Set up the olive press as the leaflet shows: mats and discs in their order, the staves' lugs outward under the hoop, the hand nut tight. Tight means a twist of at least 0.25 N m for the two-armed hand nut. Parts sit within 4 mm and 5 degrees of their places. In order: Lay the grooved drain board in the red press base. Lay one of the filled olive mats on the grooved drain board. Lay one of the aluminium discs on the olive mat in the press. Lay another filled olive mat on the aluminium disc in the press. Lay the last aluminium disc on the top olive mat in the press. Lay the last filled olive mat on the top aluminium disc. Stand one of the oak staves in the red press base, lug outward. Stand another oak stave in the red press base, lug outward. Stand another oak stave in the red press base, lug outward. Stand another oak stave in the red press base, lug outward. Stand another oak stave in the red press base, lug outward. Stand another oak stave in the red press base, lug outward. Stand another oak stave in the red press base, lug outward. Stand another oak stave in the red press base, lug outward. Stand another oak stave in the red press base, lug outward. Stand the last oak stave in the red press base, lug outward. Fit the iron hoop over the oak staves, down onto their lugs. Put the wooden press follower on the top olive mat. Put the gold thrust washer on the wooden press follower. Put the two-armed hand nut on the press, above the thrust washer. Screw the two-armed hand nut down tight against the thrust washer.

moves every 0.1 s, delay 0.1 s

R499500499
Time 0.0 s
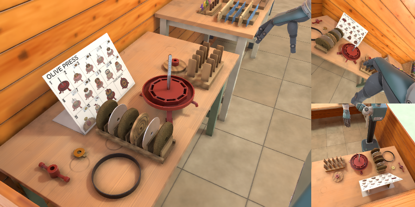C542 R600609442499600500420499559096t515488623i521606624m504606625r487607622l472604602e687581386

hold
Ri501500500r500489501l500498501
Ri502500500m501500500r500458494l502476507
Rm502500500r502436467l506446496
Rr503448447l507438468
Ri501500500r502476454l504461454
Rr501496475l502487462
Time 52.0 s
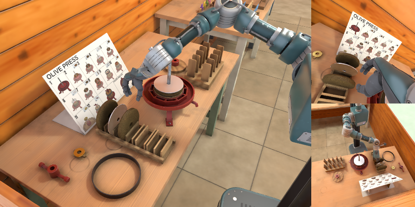C542 R473665437497600493420502560036t515521625i524572625m507572625r490540566l478539560e560593472

R491506473506488498500e487505479
R494504481504491498500
R497503487503495499500
hold
R500500497501499500500
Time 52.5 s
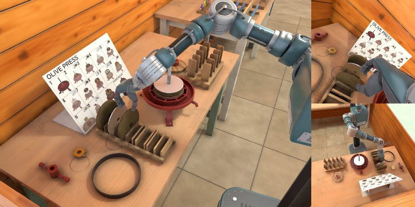C542 R469668428500600500413500549036t515521625i524572625m507572625r490540566l478539560e555595465

hold
hold
R501502499
R501505499
R501510498
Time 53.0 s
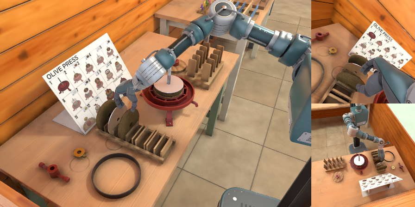C542 R469668428500600500413500549036t515521625i524572625m507572625r490540566l478539560e555596465

R501515498
R501518498
R501519499
R501514499
R501510499
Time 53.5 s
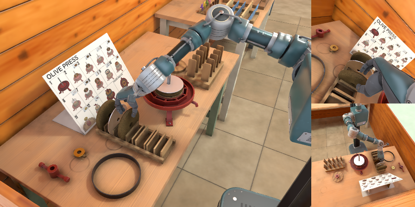C542 R469677428500600500413500549036t515521625i524572625m507572625r490540566l478539560e553601464

R501504499
hold
hold
Rt500505500i500497500m500497500
Rt500507500i500495500m500495500
Ri500495500
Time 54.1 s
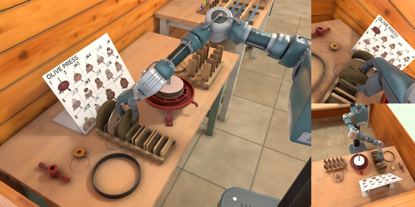C542 R470678428500600500413500549030t515525625i524570625m507570625r490540566l478539560e553601464

Rt500506500i500495500m500495500
Rt500505500i500495500m500495500
Rt500505500i500495500m500495500
Rt500501500i500494500m500495500
Rt501506498i500497499m500498499
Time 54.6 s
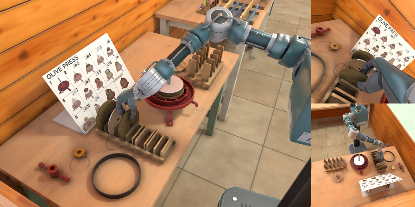C542 R470678428500600500413500549019t515530625i524564626m507564626r490540566l478539560e553601464

Rt502517494i499493497m499494497r500500498l501500498
Rt503527490i498490496m499491495r500500497
Rt503526490i498488496m499489495l501501497
Ri498487496r500500497
Rr500500497l501500498
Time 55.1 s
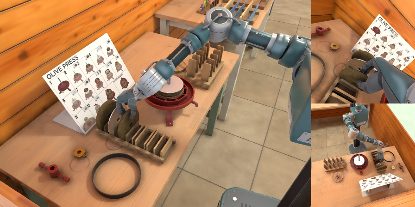C542 R470678428500600500413500549016t515532624i524564625m506564625r490540562l479540556e553601464

Rl500500498
Rr500500497l500500498
R501498499
R501493499r500501497l500501498
R501486499
R501475500499500501500
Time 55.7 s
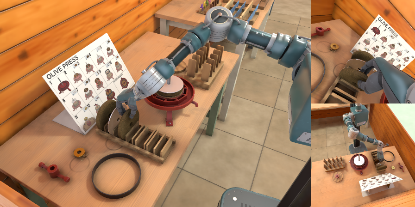C542 R470675428500600500413500549016t515532624i524564625m506564625r490541558l478541553e554600465

R502466501499501501500t502524491r500501498l500501498
R504462504497503501500
R506464508495505502500
R509472513493508503500m500488495r500501499
R512479517491511504500
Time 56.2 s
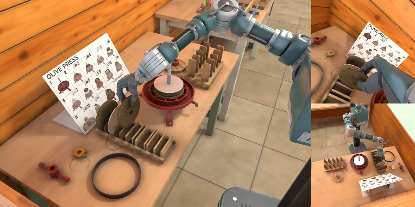C542 R472659432495600492418501557016t514532624i524563625m507564625r490542556l478542551e559593471

R514483518489512504500e518494524
R514484519488512504500e519495524
R514485519488512503500e519498524
R513485519488512503500e520501524
R513485519488512502500e520501522
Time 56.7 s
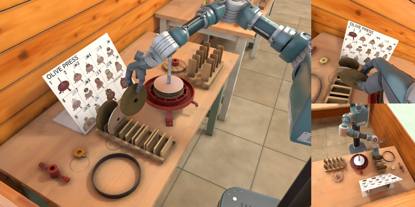C542 R478652441486596474430508571016t514532624i524563625m507564625r490542556l478542551e570591484

R514485519488511502500e521501521
R514484519487511501500e522501521
R514484519487511501500e522502520
R514484519487511501500e522504519
R513484518486511500500e523504518
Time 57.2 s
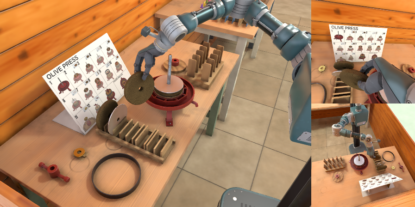C542 R486643452475586455447526580016t514532624i524563625m507564625r490542556l478542551e582591495

R513484518486510500500e522504516
R513484518486510499500e522504515
R514485519486510499500e522507515
R514486519485509499500e522507514
R514487519485509498500t504524491r499501500
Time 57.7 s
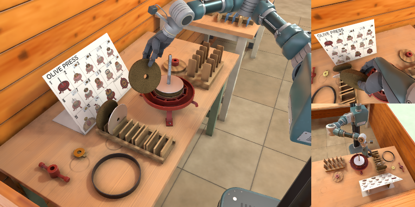C542 R492635461466572439461548579016t514532624i524563625m507564625r490542556l478542551e594594503

R514487519485509498500
R514488518485508498500
R514490518485507498500
R514491518485507497500
R514491518484507497500
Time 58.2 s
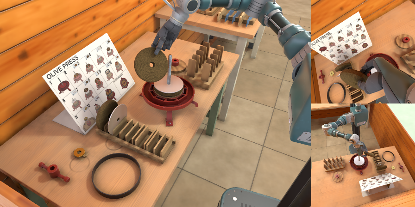C542 R499629471459555427475570567016t515532624i524563625m507564625r490543556l478542551e605598508

R515493518484506497500
R515495518484506496500
R515497518484505496500
R515498517484505496500
R516501517484504496500e515507504
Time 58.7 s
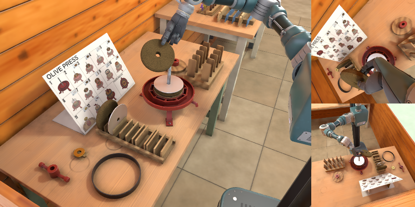C542 R506627480455538419485586549016t515532624i524563625m507564625r490543556l478542551e614603511

R516501516483504496500
R515502516483504496500
R515505515484503495500
R515507515484502495500
R515509514483502495500
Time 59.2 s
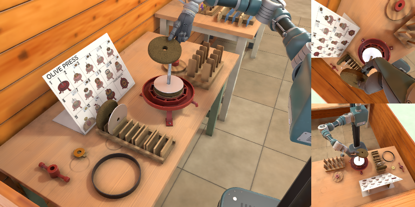C542 R514629489452516414494597522016t515532624i524563625m507564625r490543556l478542551e621608513

R514509512485501496500
R512508509487500497500
R508505505491500498500
R506504503494500498500
R503501500497500499500
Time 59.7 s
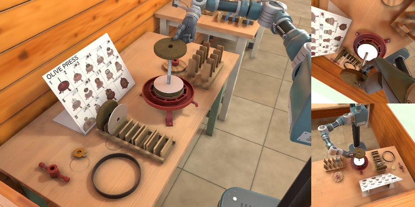C542 R519632494451501413500600502016t515532624i524563625m507563625r490543556l478542551e623612513

hold
hold
R501502499498500501500e501498500
R501507499496500502500
R501513499494500502500
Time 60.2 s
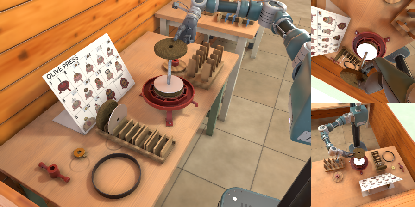C542 R519634494451498413499600498016t515532624i524563625m507563625r490543556l478542551e624611513

R501518499494500502500
R501519499496500502500
R501519498
R501521497500500500500
R501525497501500499500
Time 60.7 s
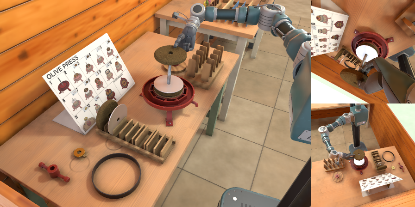C542 R519644494451492413497600493016t515532624i524563625m507563625r490543556l478542551e623615513

R501533498503500498500
R501540499506500497500
R501543499508500496500e493505499
R501541498509500496500t503519494i498490497m499492497e492503499
R501529498511500495500t501506498i499496499m500497499
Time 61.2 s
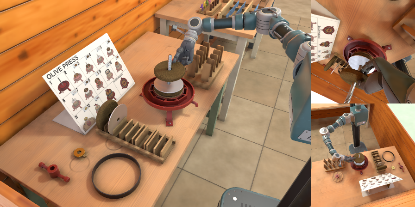C542 R519665494451505413503600504016t515532624i524563625m507564625r490543556l478542551e621618513

R502517499514500493500t500499500i500501500m500501500
R502505499516500492500t500499500i500501500m500501500
R503502500517500491500t500499500i500502500m500502500
R504500501517500491500t500498500i500502500m500503500
R505499504516500492500t500497500i500504500m500505500
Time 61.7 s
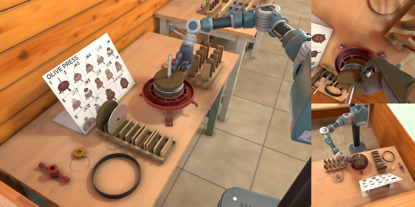C542 R520671494455538419519593533023t515528625i524566626m507566625r490543556l478542551e619614513

R507498510513500494500t500497500i500503500m500506500
R508497514511500495500t500498500i500501500
R508497513507500496500m500501499
R506498508505500497500t500499500m500499500r500499502l500499502
R504500503m500498500r501497504l501498503
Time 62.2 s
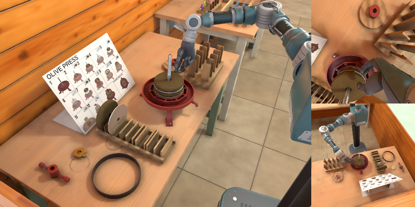C542 R523671501458552426526585545028t515526624i524568626m507570625r490543556l478541551e619611513

Rr500498506l501498505
Rr500499504l501499503
R500499499m499500501r500500503
Rr500500502l500500502
R501498499r500500502
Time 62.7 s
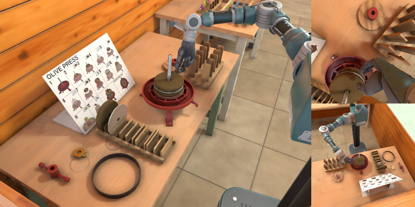C542 R524671501458553426526585546028t515525625i524568626m506569626r490540563l479539556e619611513

R501494500502500499500r500500502
R501489502504500499500t500503500i500496500m500496500r500500503l501500503
R498483501507498499500t500503499i500498499m500498499
R494479499510497499500t501511498i499494499m500494498r500500499l501500500e491488498
R486479494512495500500t500503500i500497500m500496500r500500501l500500501e484484496
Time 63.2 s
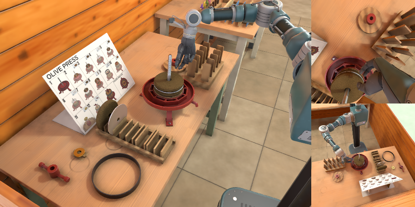C542 R522664502462562431526579556017t516532623i523564625m506564624r490540565l479539559e618608512

R479483489513493502500t500507498i500496499m500496499r500500499l500500499e480487495
R474486485514491504500t499497501i501500500m500500501r500500501l500500501
R471487483513489506500t500503499i500498499m500498499
R470488482513489506500t501510497i499495499m500495498r500500498l500500498
R471489481513489505500t500500501i500501500m500499500r500500501l500499500
